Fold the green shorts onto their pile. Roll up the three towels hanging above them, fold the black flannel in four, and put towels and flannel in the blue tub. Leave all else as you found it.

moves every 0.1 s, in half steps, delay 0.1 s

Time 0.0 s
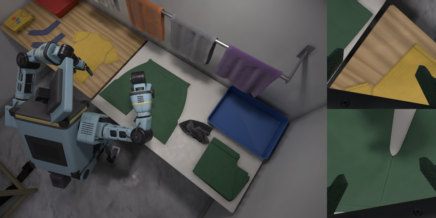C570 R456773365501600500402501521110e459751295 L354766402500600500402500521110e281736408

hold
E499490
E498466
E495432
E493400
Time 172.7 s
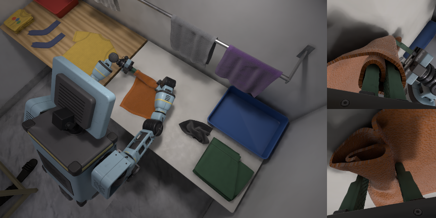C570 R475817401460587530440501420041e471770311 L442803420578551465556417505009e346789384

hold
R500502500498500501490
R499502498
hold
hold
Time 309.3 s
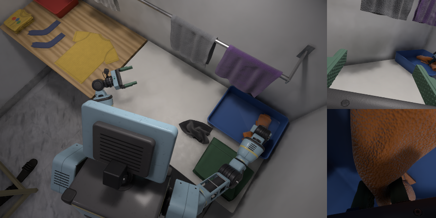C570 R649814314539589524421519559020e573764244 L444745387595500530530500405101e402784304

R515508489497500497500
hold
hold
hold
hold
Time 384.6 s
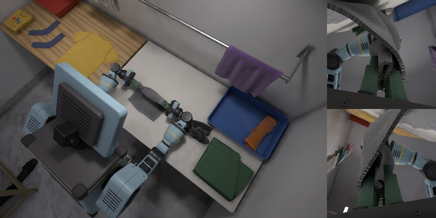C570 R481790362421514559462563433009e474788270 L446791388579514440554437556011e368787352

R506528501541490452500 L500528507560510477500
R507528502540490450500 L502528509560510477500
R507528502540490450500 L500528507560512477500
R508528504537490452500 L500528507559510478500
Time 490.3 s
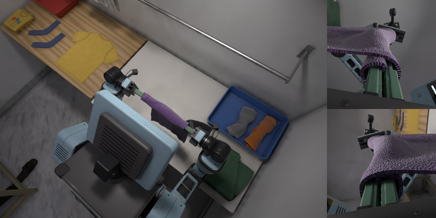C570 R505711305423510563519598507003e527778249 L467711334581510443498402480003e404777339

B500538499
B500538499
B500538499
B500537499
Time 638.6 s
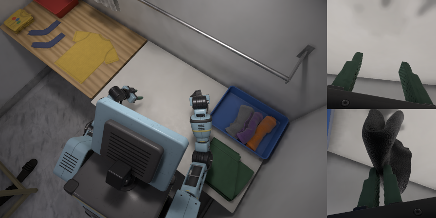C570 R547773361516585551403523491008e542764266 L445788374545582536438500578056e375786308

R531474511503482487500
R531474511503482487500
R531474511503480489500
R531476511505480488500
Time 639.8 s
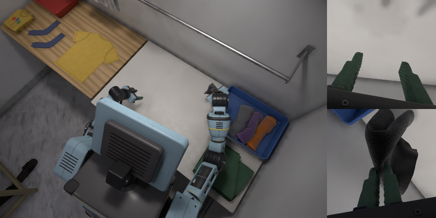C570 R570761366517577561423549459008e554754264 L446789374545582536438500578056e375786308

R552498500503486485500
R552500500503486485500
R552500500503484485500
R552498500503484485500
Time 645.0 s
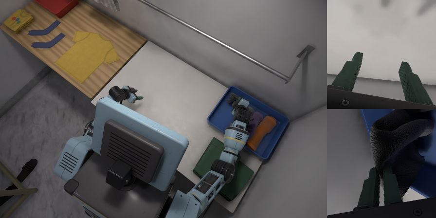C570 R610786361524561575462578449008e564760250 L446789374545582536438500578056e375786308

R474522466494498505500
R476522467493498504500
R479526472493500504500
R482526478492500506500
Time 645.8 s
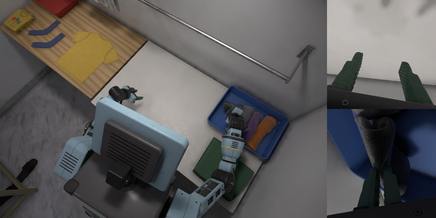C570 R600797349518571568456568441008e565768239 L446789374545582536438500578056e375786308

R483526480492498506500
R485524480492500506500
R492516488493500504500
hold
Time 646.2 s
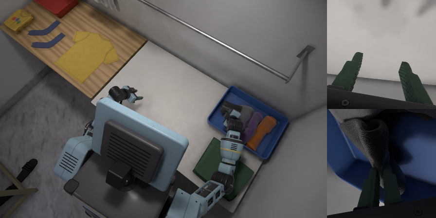C570 R597802345515575564454563437008e565770237 L446789374545582536438500578056e375786308

hold
hold
R497510495496500505500
R497520490492500506500
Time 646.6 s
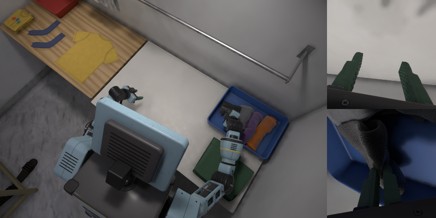C570 R596803345514576563454562436008e565770237 L446789374545582536438500578056e375786308

R496526488490500507500
R497526490490500507500
R497522495491500505500
R499518498493500504500
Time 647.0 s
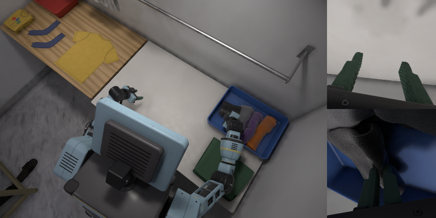C570 R596808343510581558450555433008e565769238 L446789374545582536438500578056e375786308

R500516500496500505500
R501516502496500505500
R503516501495500503500
R503516501495500503500
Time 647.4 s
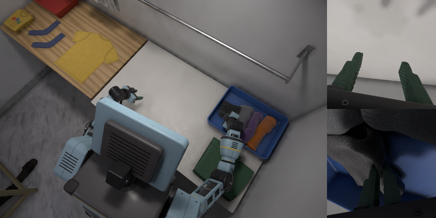C570 R596811343508583555449551431008e564769240 L446789374545582536438500578056e375786308

R500512500
hold
hold
hold
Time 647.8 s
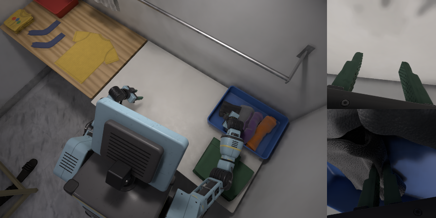C570 R596813343507584554449550430008e564768241 L445789374545582536438500578056e375786308

R495504494490500507500
R490500489483500511500
R487498488480500513500
R488496490481500512500
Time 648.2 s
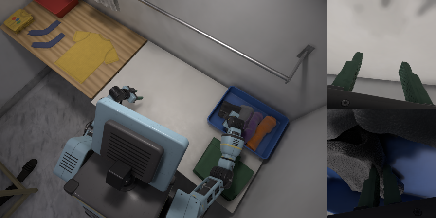C570 R595813341503588548446542427008e564767243 L446789374545582536438500578056e375786308

R490496489484500513500
R489498488486500512500
R490500489487500509500
R488500490487500509500
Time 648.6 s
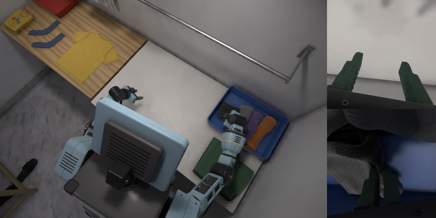C570 R592812339495593537443528423008e564763248 L446789374545582536438500578056e375786308

R488498490487500509500
R489500488487500509500
R489500488488500508500
R490500489490500507500
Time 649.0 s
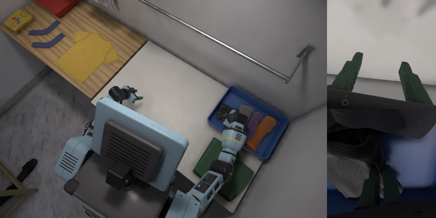C570 R590812337489595529441517421008e563760251 L446789374545582536438500578056e375786308

R495500494494500505500
hold
hold
R499500498498500501510
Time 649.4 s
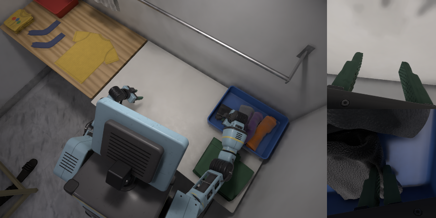C570 R589812336486596525441513420007e563759252 L446789374545582536438500578056e375786308

R497500495496500502500
R495502496495500503500
R495502496495500503509
R495500494
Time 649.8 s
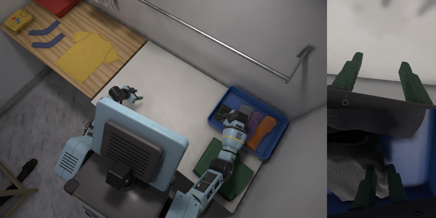C570 R588812335484596522441509420027e562758253 L446789374545582536438500578056e375786308

R495498491500500500509
R495498491
R495498491
R494498492
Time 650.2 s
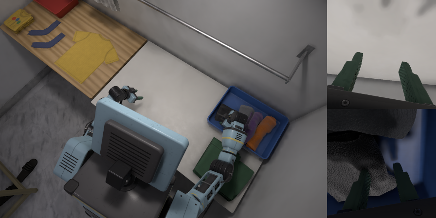C570 R587812333484596523441509420036e563760251 L446788374545582536438500578056e375786308

R494498492
R495496491
R495496491
R494498492
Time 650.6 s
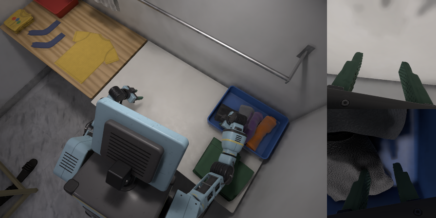C570 R586811331484596523441509420036e564762248 L446789374545582536438500578056e375786308

R494496492
R497484495502500499500
R499472498
R500468500504500498500
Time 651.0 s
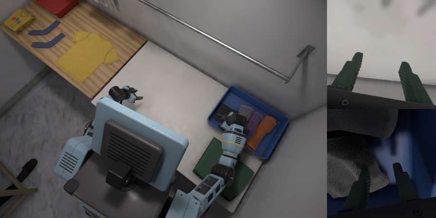C570 R585809330485596523441510420036e565763246 L446789374545582536438500578056e375786308

R501468502504500498500
R500468500504500498500
R500470500504500498500
R500482500
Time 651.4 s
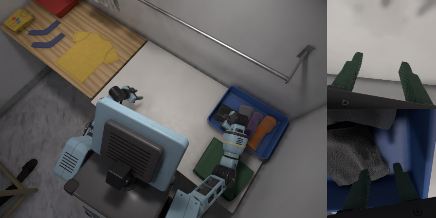C570 R585802330486596526441513420036e566762245 L446789374545582536438500578056e375786308

hold
hold
hold
R497476504507508496505
R496454506512516494510
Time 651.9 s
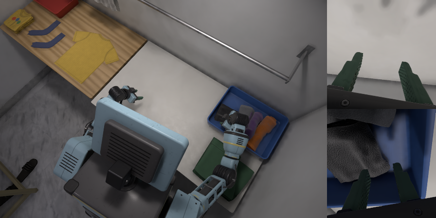C570 R585800330487596527441514421037e567762244 L446789374545582536438500578056e375786308

R496444505515518494500
R494446505515518494505
R495446507515518494500e510498484
R493450508513518495503
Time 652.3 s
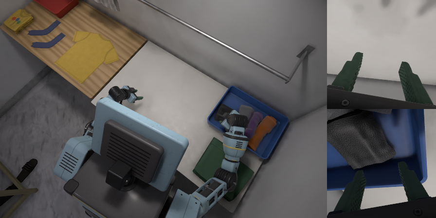C570 R583788332496592539432526432051e569763239 L446788374545582536438500578056e375786308

R480460506513522500500
R464474505513526504503
R456480507513528504500
R456480507513528504503
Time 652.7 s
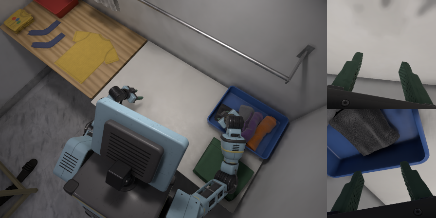C570 R579781333503588547423531445057e568765238 L446789374545582536438500578056e375786308

R456480507512526505500
R458482506512526505504
R457482504512528505500
R455482505512526505503
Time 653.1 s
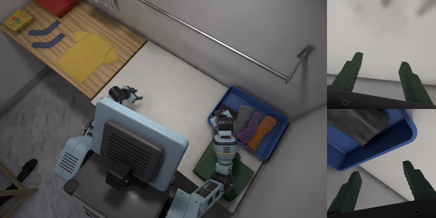C570 R570776334510584554412533465064e564770238 L446789374545582536438500578056e375786308

R456480507513526504500
R458480506513528504503
R457482504512528505500
R455482505513526507503
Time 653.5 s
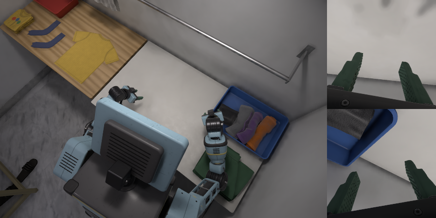C570 R560772336519579559406532487070e558774241 L446789374545582536438500578056e375786308

R445488506514524511500
R434496507516524514500
R429500510517522516500
R429500510518522518505
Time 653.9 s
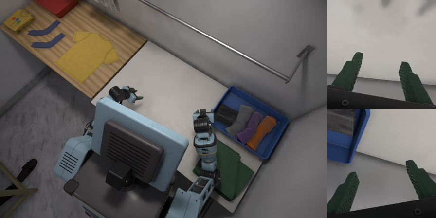C570 R548770337525574563404525508073e550778244 L446789374545582536438500578056e375786308

R429500510518522518500
R429500510518522518500
R428498508518522518500
R434500507515520517500
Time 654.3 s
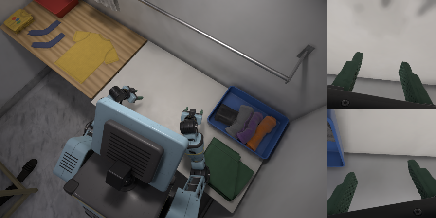C570 R533770339526568569404510527078e537784247 L446789374545582536438500578056e375786308

R460500505510514511500
R486500503504504503503
R500500500
R502500499500500500500
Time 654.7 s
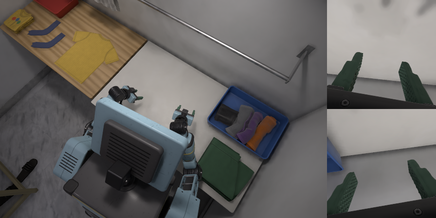C570 R523770341528564571407500537080e529787248 L445789374545582536438500578056e375786308

hold
hold
B499500500
B492501500
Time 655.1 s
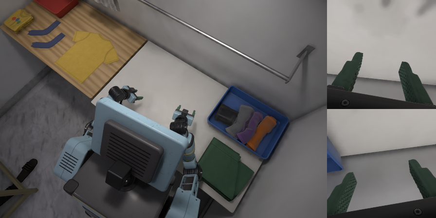C570 R524770340528564571407500537081e529787248 L446789374545582536438500578056e375786308

B479503499
B464506499
B452508499
B444508500
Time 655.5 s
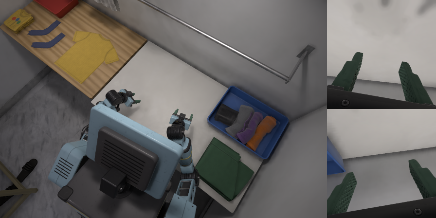C570 R518770332528564571407500537081e524787241 L440789365545582535438500578056e371786302

B441509499
B443509499
B449508499
B459506500
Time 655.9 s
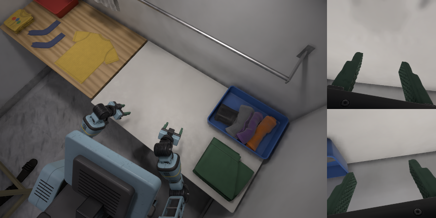C570 R501770309529564571407500537081e506787217 L423788342545582536438500579056e353786277

B473504500
B488502500
hold
hold
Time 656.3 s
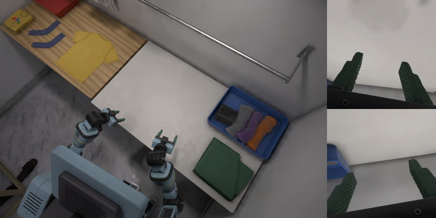C570 R496770303529564571407500537081e501787211 L418788336545582536438500579056e348786271

hold
hold
hold
hold
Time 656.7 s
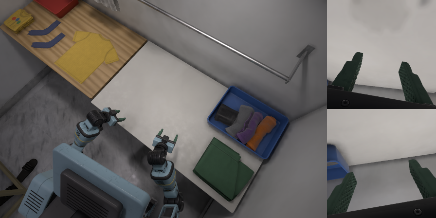C570 R497770303529564571407500537081e502787211 L419788337545582536438500579056e348786272

hold
hold
hold
hold
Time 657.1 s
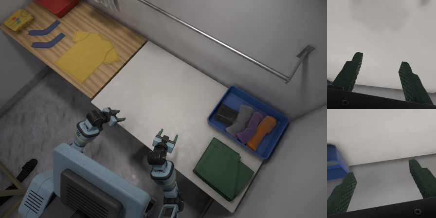C570 R497770303528564571407500537081e502787211 L419789337545582536438500579056e348786272

hold
hold
hold
hold
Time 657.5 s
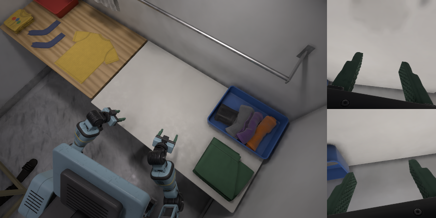C570 R497770303528564571407500537081e502787211 L419789337545582536438500579056e348786271

hold
hold
hold
hold
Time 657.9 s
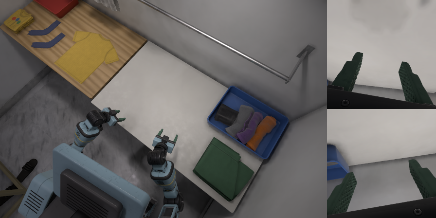C570 R497770303528564571407500537081e502787211 L419789337545582536438500579056e348786271

done
